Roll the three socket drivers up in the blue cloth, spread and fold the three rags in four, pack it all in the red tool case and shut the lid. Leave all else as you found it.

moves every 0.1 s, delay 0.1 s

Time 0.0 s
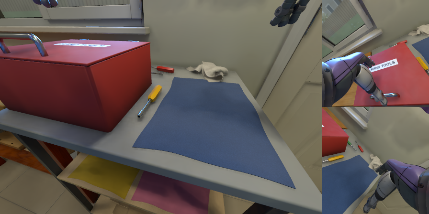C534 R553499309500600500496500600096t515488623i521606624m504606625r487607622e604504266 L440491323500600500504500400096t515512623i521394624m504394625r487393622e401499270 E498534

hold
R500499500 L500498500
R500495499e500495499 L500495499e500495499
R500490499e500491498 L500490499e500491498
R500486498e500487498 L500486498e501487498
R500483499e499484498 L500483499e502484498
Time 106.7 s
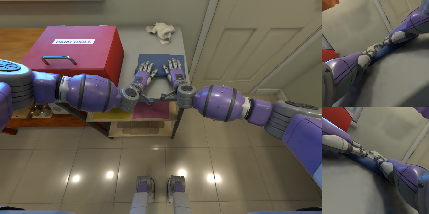C562 R510628359487588545499455589029t556604573i527643597m504654602r482643599e582577281 L482629354517589543490545411029t556396574i527357596m504347602r482355598e410556294 E500562

R500503512 L501501512
R500503512t500499502 L501501512
R501502512 L502501512
R501503512r500500499 L502501512
R500503512t501499501 L501501512e506498505
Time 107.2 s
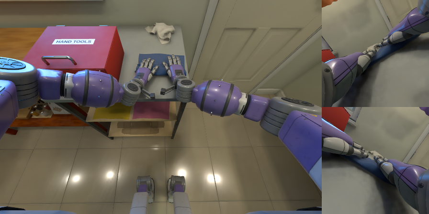C562 R510628365487589545498455589030t557603575i527643597m504654602r482645598e579576284 L483630361517589543489545411029t556396574i527357596m504347602r482356598e413556295 E500562

R500503512r500500499 L501501512
R500502512t500499501e494496506 L501501513
R501502513r500500501e494495507 L501501513
R501502512t498500500 L501502512t499500501
R499502507t498501499 L501502508r500499500
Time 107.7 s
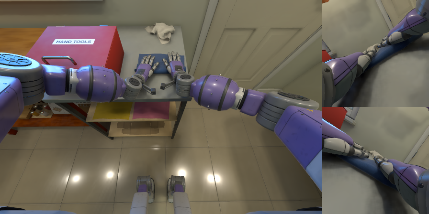C562 R510628371487589545499455589031t556603576i527643597m504654602r482646597e576575287 L483630367517589543489545411029t556396574i527357596m504347602r482356598e416556297 E500562

hold
Rr500500499
R500502500r500501499 Lr500500499
Rr500500499 Lt500501500r500499499
Rt501500500 L500500500r500500499
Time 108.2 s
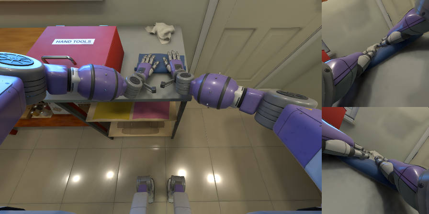C562 R510628373487589544499455589030t554604575i527643597m504654602r482646597e575574287 L483630368517589543489545411029t556396574i527357596m504347602r482355597e417556297 E500562

R500498500 L500497500t499500500r500501500
R500493500 L500492500r500501501
R500489500 L500489500
R500487500 L500487500
R500488500 L500488500t501500500
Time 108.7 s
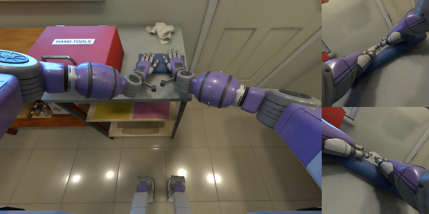C562 R510625372487589544498455589030t555604575i527643597m504654602r482645597e576573288 L483627368517589543489545411029t555396574i527357596m504347602r482355597e416554297 E500562

R500490499 L500489500
R501492495 L499491495e496492501
R501494489 L499493489e494493499
R502496482 L498494482e490496496
R502497477 L497495477e488498494
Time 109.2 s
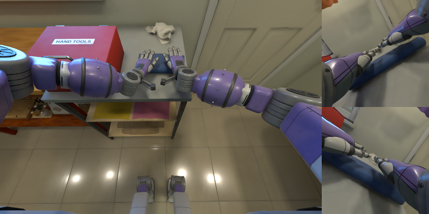C562 R510620369487589545498455589030t555604575i527643597m504654602r482645597e579572287 L483621365517589543490545411029t556396575i527357596m504347602r482355597e413551297 E500562

R502498477 L497496476e489499494
R501499479 L498497479e491499495
R501500488 L499499487
hold
R500500500
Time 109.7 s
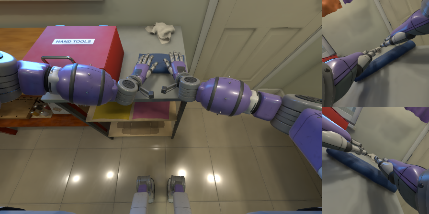C562 R511619360487589545498455589030t555604575i527643597m504654602r482645597e584573283 L482620355517589543490545411029t556396575i527357596m504347602r482355597e408550295 E500562

hold
hold
Le496511493
Le491523485
Le491528481
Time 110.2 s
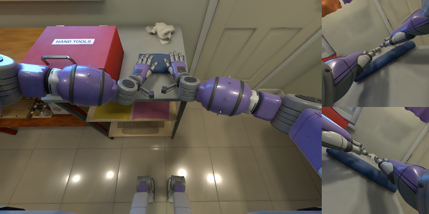C562 R511619360487589545498455589030t555604575i527643597m504654602r482645597e584573283 L482620355517589543489545411029t556396575i527357596m504347602r482355597e408551294 E500562

Le492529480
L500500500e495528480
Le497529479
Le500528479
Le502528478
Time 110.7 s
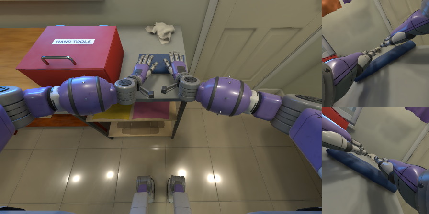C562 R511619360487589545498455589030t555604575i527643597m504654602r482645597e584573283 L482620355517589543489545411029t556396575i527357596m504347602r482355597e404566284 E500562

Le504527479
Le506527478
Le509528477
Le511526478
Le514526478
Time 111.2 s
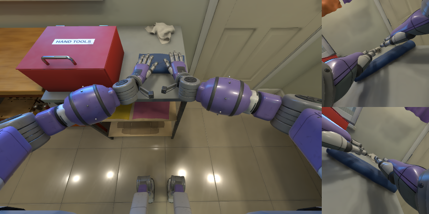C562 R511620360487589545498455589030t555604575i527643597m504654602r482645597e584573283 L482620355517589543489545411029t556396575i527357596m504347602r482355597e407580272 E500562

Le514523479
hold
hold
hold
hold
R500508498 L500507499
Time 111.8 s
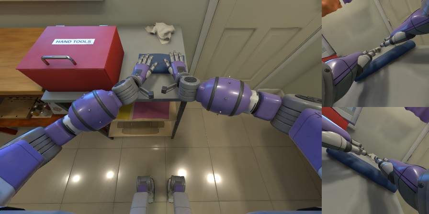C562 R511620360487589545498455589030t555604575i527643597m504654602r482645597e584573283 L482620355517589543490545411029t556396575i527357596m504347602r482355597e412589265 E500562

R500514497 L500514498
R500517497 L500517498
R500513498e498503499 L500514498
R500511498 L500511499
R500507499 L500508499
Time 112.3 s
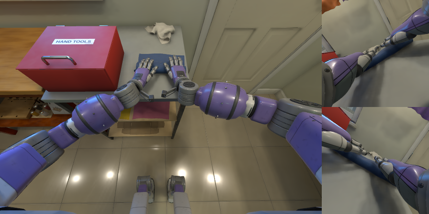C562 R511626359488589544498455589030t555604575i527643597m504654602r482645597e583575282 L482626355517589543490545411029t556396575i527357596m504347602r482355597e413591263 E500562

R500505499 L500505499
R500503500 L500503500
R500501504 L500502505
R500501509 L501502509r500502502
R500501512r500500501 L501502512
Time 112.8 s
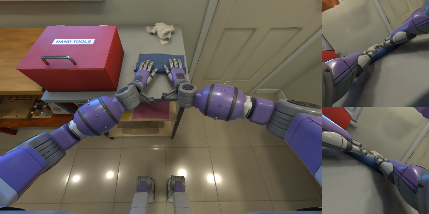C562 R511628359487589545498455589030t555604575i527643597m504654602r482645597e582576282 L482628355517589543489545411029t556396575i527357596m504347602r482354596e414591263 E500562

R500501512 L501502512
R500501511 L501502511r500502502
R500501511r500499501 L502502511r500502503
R500501512 L502502511
R500501512 L501502512r500502503
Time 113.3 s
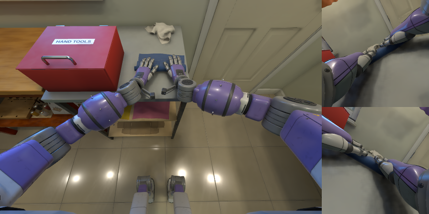C562 R511628365487589545498455589029t555604574i527643597m504654602r482645597e580576284 L482629361517589543489545411029t556396575i527357596m504347602r482355597e417591266 E500562

R500501512 L501502512
R500502512 L501503511r500503503
R500502512e494496507 L502503511r500503503
R500502512 L502503512r500503503
R500502511 L501503512
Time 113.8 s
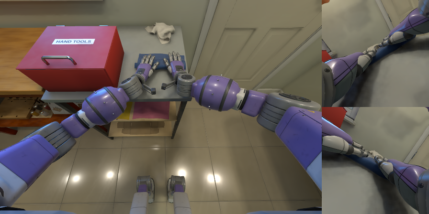C562 R511628371487588545498455589029t556604574i527643597m504654602r482645598e577575287 L483629367517588543490545412029t556396575i527357596m504347602r482355598e420590270 E500562

R500502511 L501502511
R500502511 L501502511
R500502512 L502503512
R500502512 L502503512r500501501
R500501512 L502503511
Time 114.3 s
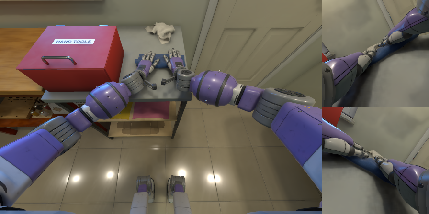C562 R510628377487589545498455589029t555604574i527643597m504654602r482645598e574574289 L484630373517588543489545412029t556396575i527357596m504347602r482356598e423589274 E500562

R500501512 L501503511
R500501512t500500501 L501503512
R500501512 L502504512r500500501
R501501511 L502504511t499500500
R501501507t501499500
